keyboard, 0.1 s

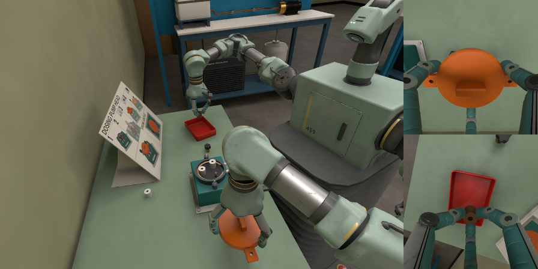R -51 546 903, 0 100 0, -99 0 -14, 21, tips 0 -18 146, 15 9 147, -16 9 147. L 60 498 295, 0 100 0, 66 -1 -75, 106, tips 0 62 148, 53 -30 147, -53 -29 147. Base. Camera 669, -4 60 80, 100 7 0

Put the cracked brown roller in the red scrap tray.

R> a1 f10 w2 x16 L> x15
